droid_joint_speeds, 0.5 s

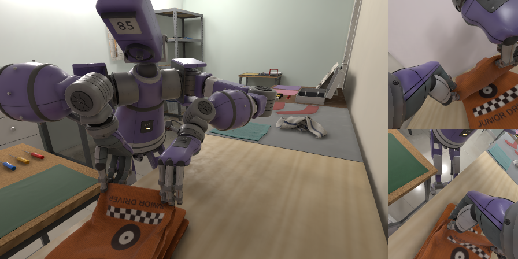R joints 143 59 -103 116 113 -85 -76, 427 -216 121, 27 -30 -91, -61 68 -41, 3, tips 15 34 125, 20 52 126, 7 53 125, -13 46 121. L joints 115 27 -85 111 39 -47 52, 544 -112 122, 27 -30 -91, -61 68 -41, 3, tips 15 -33 124, 22 -50 126, 4 -50 127, -13 -47 122. Torso joints 303. Base. Camera 919 -247 418, -83 45 -34, 48 88 -2

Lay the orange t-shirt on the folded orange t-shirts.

[-0.11, -0.02, -0.02, 0.15, -0.08, 0.16, 0.12, 1.00, 0.000, 0.000, 0.000, 0.000, 0.000, 0.000, 0.000, 0.000, 0.000, 0.000, 0.000, 0.000, -0.05, 0.12, -0.09, 0.14, -0.07, 0.00, 0.04, 1.00, 0.000, 0.000, 0.000, 0.000, 0.000, 0.000, 0.000, 0.000, 0.000, 0.000, 0.000, 0.000, -0.003, 0.000, 0.000, 0.000]
